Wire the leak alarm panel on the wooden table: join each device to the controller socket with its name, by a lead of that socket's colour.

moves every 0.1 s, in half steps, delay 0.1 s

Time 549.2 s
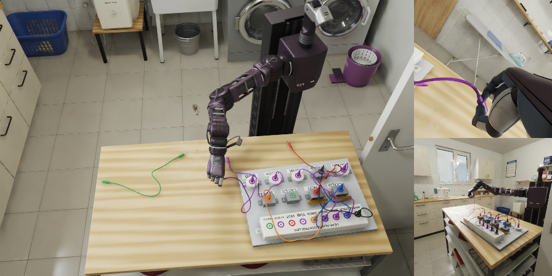C552 R504803437498599488492488401002t514528590i516548592m505538553r492536547l482536543e506787528

R612510469498508466500t502515491i503486490
R612510469497508469500t502516491i503485490
R613508470497508469500t502515492i503486491
R612508471497510469500t502516491i503485490
R612508471496510467500t502514492i502487491
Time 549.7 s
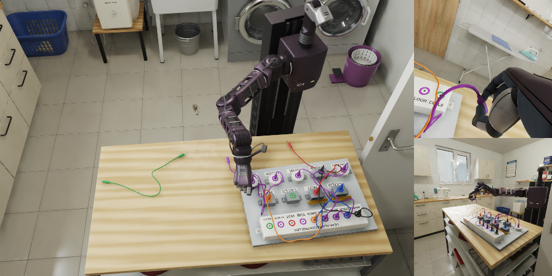C552 R533805429524596486482490402002t514528590i515548592m505538553r492536547l482536543e513789521

R613510470496508467500t502513493i502488492
R612510469496508467500t502511494i502489493
R612510469496508467500t502506497i500493496
R607514472497510469500
R600520476497510469500t502507497e541520479
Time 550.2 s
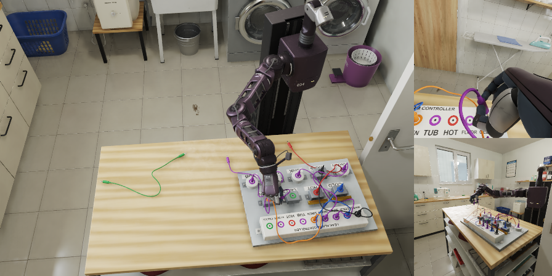C552 R561808420548585480472494404002t514528590i516548592m505538553r492536547l482536543e524794513

R585532481497508472500e533522485
R563544485496506474500t501508497i500492496
R540556492497506480500
R520564497499504487500
R508562502498502492500
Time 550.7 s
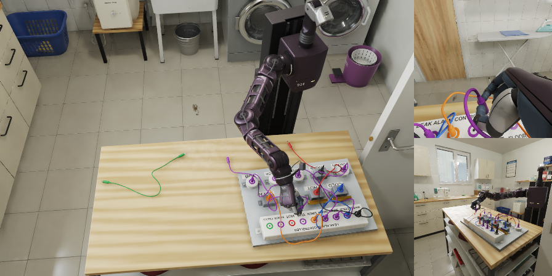C552 R578818415564573475465499406002t514528590i515548592m505538553r492536547l482536543e532800509

R502552503
R500538504
R502526503
R501516502
hold
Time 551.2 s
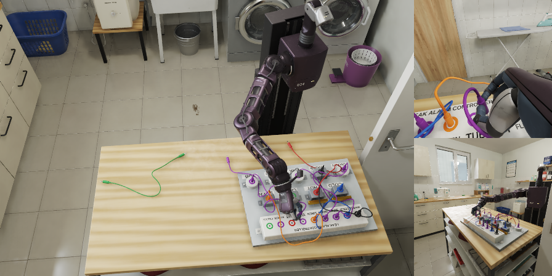C552 R578829415565571474465499406002t514528590i515548592m505538553r492536547l482536543e532807511

hold
hold
R508500502499500494500
R516504499499500487500
R524512497496500479500
R526514496494500475500
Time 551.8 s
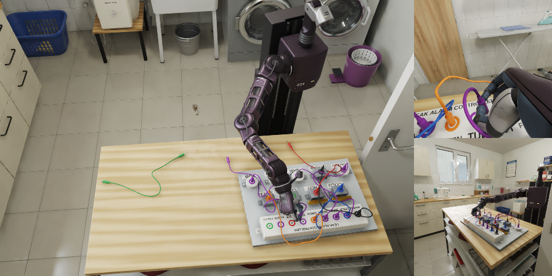C552 R580830415568568474465500406002t514528590i515548592m505538553r492536547l482536543e532808511

R520512497496500482500
R512508500
R506504501498500497500
R504500502499500498500
hold
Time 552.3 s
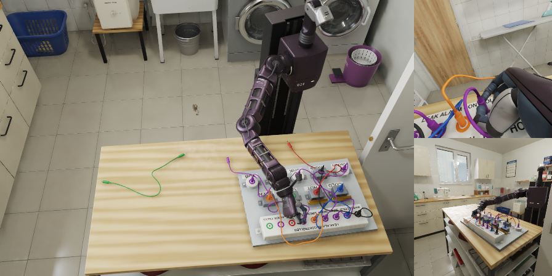C552 R584833414576559473465502406002t514528590i515548592m505538553r492536547l482536543e534812511

hold
hold
R499500503498500497500
R497502502496500493500
R495506503
R499506503
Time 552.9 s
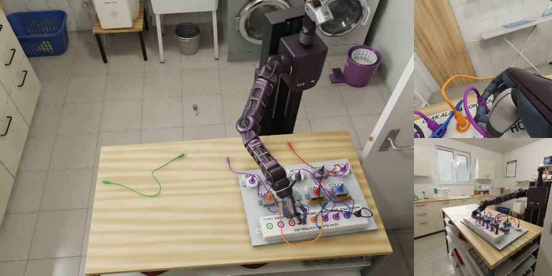C552 R583833414578556472465502406002t514528590i515548592m505538553r492536547l482536543e534813511

R502506503
R502506503
hold
hold
Rt502510495i502490494
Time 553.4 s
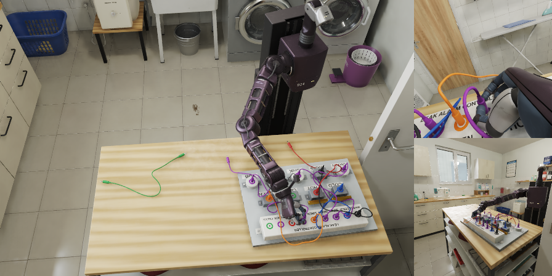C552 R583834414578556472465501406002t514528590i515548592m505538553r492536547l482536543e534814512

Rt502509496i502491495
R502500503
hold
hold
hold
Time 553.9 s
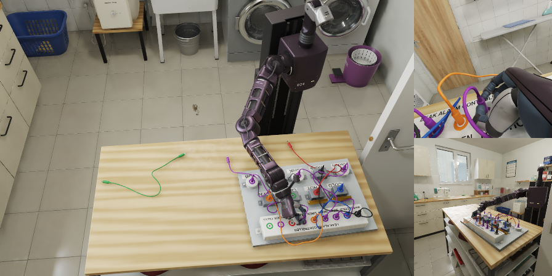C552 R583834414578556472465501406002t514528590i516548592m505538553r492536547l482536543e534814512

hold
R503500501
R503504501
R503506501
R503510501t501511495i501489494
R503510501t501513494i502488493
